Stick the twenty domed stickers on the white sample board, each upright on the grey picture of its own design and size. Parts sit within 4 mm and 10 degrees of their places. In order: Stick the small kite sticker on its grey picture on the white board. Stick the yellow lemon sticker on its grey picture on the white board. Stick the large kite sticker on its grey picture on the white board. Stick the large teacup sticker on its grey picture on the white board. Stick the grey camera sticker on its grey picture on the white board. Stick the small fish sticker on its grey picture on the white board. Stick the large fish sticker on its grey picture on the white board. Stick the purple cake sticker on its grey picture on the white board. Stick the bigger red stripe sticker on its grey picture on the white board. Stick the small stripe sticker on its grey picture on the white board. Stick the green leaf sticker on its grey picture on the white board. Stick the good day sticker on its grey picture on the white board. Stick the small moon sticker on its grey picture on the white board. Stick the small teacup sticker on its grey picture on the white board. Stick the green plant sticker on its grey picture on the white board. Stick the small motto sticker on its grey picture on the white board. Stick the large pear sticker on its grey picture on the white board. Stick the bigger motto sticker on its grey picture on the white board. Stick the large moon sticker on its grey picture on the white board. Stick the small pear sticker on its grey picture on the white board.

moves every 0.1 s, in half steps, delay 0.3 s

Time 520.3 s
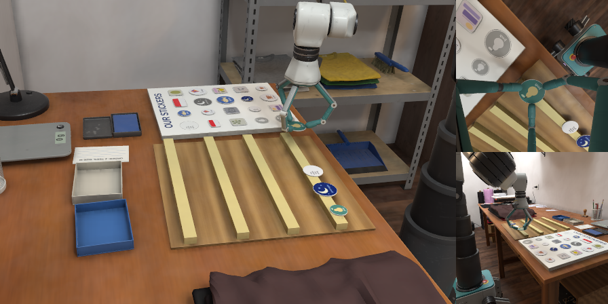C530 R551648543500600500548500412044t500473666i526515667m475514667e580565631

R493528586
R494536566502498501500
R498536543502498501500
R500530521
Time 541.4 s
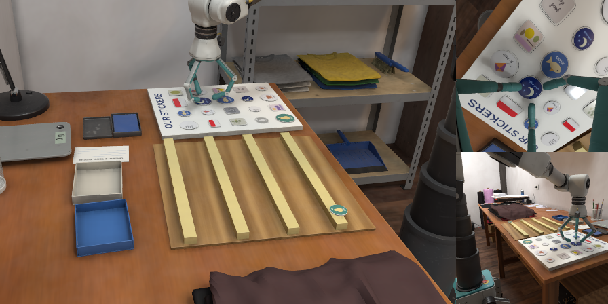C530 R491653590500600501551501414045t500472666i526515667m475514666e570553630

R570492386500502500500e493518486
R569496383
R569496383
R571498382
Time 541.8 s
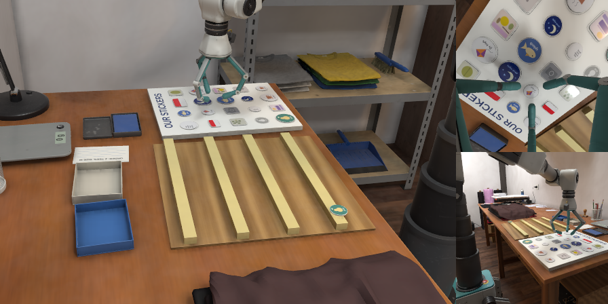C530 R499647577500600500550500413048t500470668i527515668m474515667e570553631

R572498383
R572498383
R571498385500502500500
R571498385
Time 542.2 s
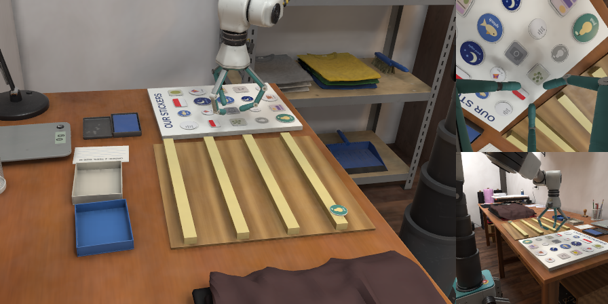C530 R511647557500600500549501413048t500470668i527515668m474515667e568558627

R569498383
R569498383
R569498383
R571498385500502500500
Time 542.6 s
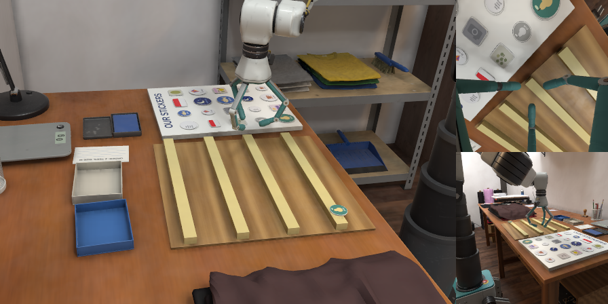C530 R523647537500600500549501413048t500470668i527515668m474515667e565567618

R572496383
R572498383
R569498383
R571498385
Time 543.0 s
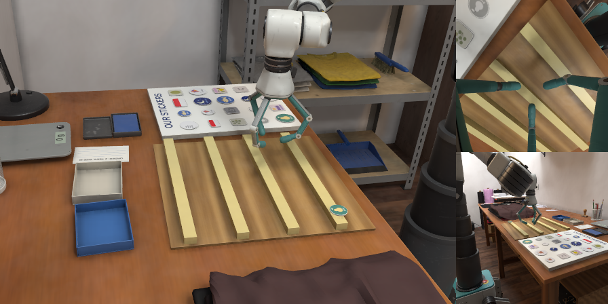C530 R535647518500600501548501412048t500470668i527515668m474515667e562577604

R571498385500502500500
R572498383e488522399
R569500383e481508398
R567502386e486506399
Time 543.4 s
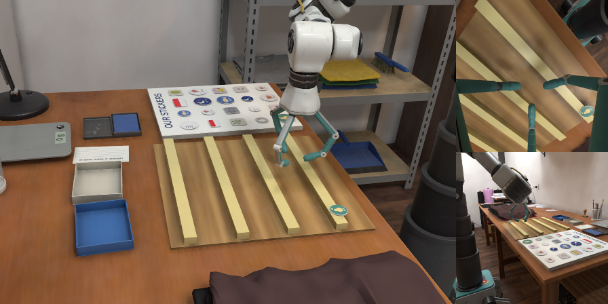C530 R546647498500600501548501412048t500470668i527515668m474515667e561586587

R562510398
R555516413497502500500
R542520438
R525522461
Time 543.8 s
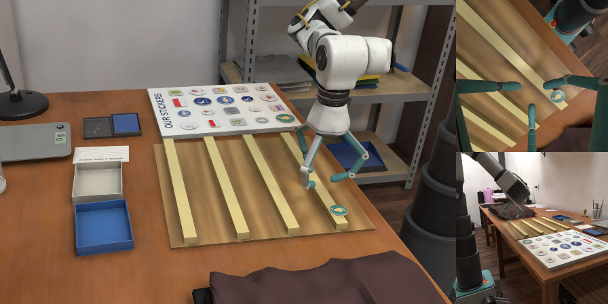C530 R558647479500600501547501412048t500470668i527515668m474515667e558589568

R514518480500500500500
hold
R503504497
hold
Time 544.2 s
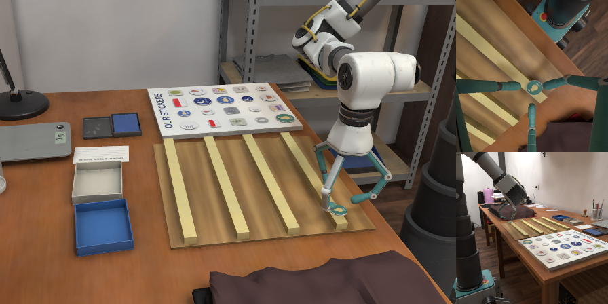C530 R565650467500600500546500411048t500470668i527515668m474515667e561592556

hold
hold
hold
R503506500t500505500i495498500m504498500
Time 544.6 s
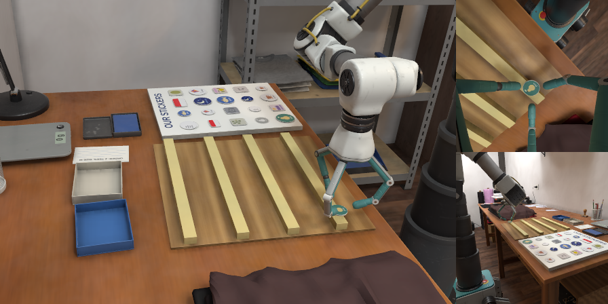C530 R566652466500600500546500411048t500470668i527515668m474515667e561592556

R502516501
R502520501t500504500i496498500m504498500
R502516501t500503499i497498499m504498499
R503510500t500501500i499499500m501500500
hold
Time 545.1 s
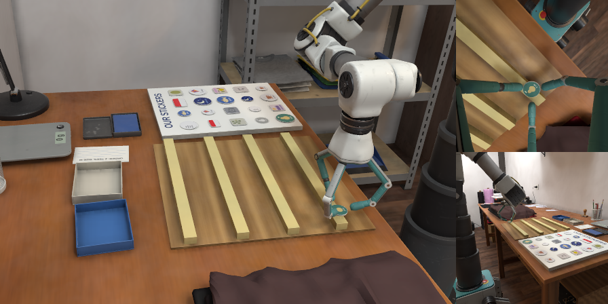C530 R566653466500600500546500411040t500474667i523513668m477513667e562593556

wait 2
Rt500504501i496498500m504498501
hold
Rt500504500i496498500m504497500
Rt500501499i497498498m502499498
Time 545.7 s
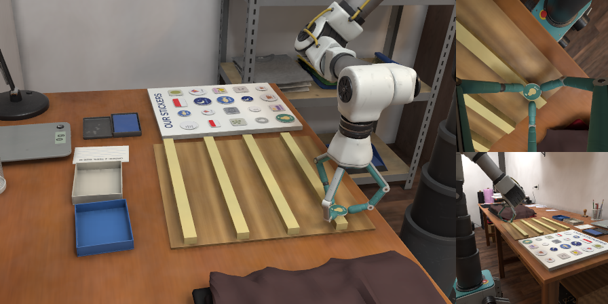C530 R566656466500600500546500411036t500476667i521512667m479513667e562593556

Rt500503498i495497497m504497497
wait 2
Rt500503499i494497498m505497498
Rt500504498i494497497m505497497
Ri493496497m506497497
Rt500505497i492496496m507496496
hold
Rt500506497i490495495m508495496
Rt500507497i490494495m509495495
hold
Rt500508496i488493494m511494494
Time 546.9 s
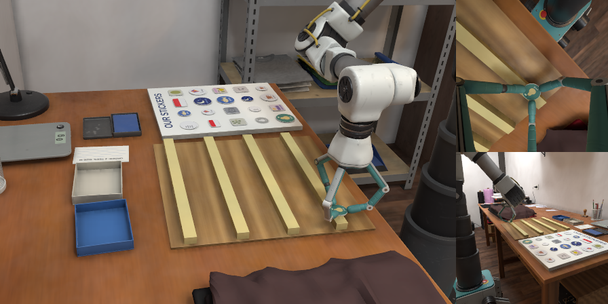C530 R566656466500600500546500411029t500480666i519511667m482510666e562593556

hold
R500496500
R500492500
R500484503t500507497i489494495m510495495
R499476507t500505498i491495496m508496497
R495470522500498500500
R486466541
R477468567m508496496
R471474591500498500500
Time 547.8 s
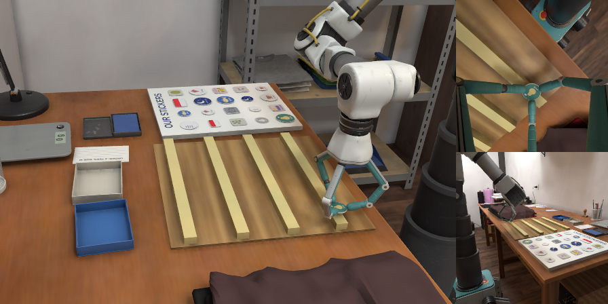C530 R566654466500600500546500411029t500480666i519511667m482510667e562593557

R467484611
R464492621
R460496626
R460498628
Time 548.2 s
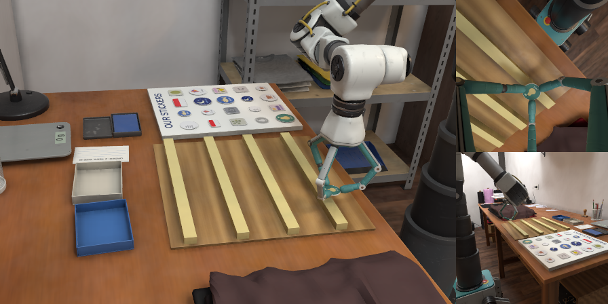C530 R562649476500600500547500412029t500480666i519510667m482510667e560590567

R460498628500498500500
R460498628
R458498627502498501500
R458498627
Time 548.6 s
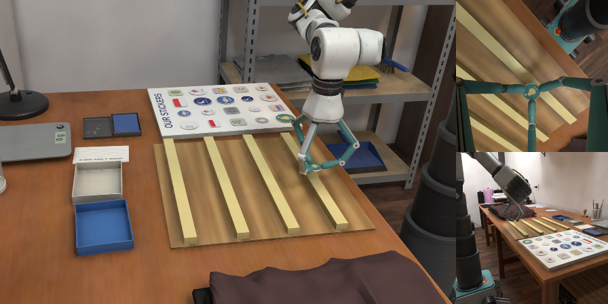C530 R555648497500600500548500412029t500480666i519510667m482510667e560585588

R460498628503498500500
R460498628
R458496627
R458498627
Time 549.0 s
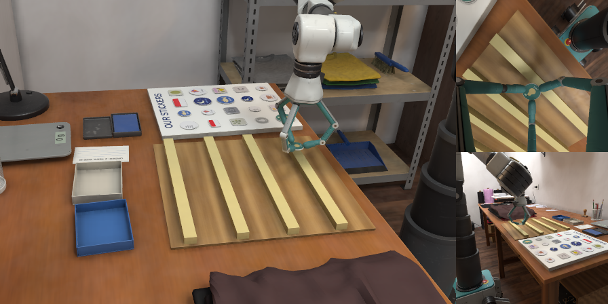C530 R548648519500600500549500413029t500480666i519510667m482510667e564575609

R460500628500498500500
R460504626
R464516614
R470526595
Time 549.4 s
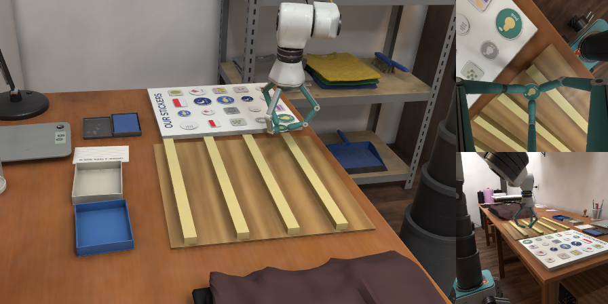C530 R541648541500600500549500413029t500480666i519510667m482510667e570561626

R481536565
R488534539
R496530517500498500500
R499520507
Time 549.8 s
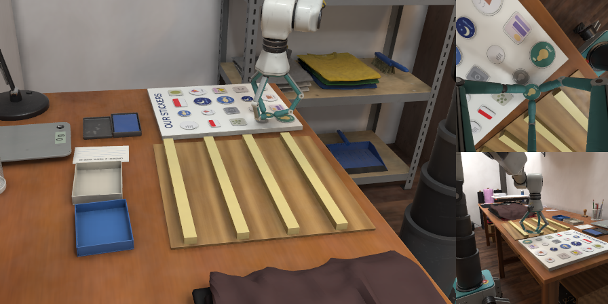C530 R534651562501600500550500413029t500480666i519510667m482510667e577549637

R502512501
hold
R501502498
hold
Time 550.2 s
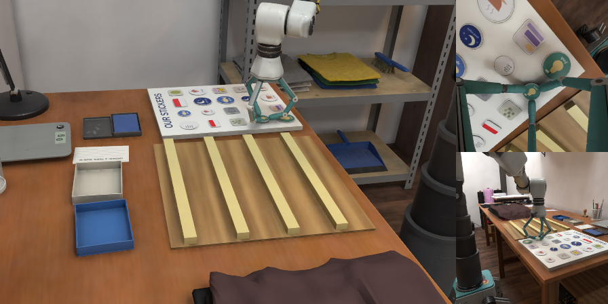C530 R532656567501600500550500414029t500480666i519510667m482510667e578549638

hold
Rt500505498i493496497m506496497
Rt500502499i497499499m502499499
Rt500499500i501500500m499500500
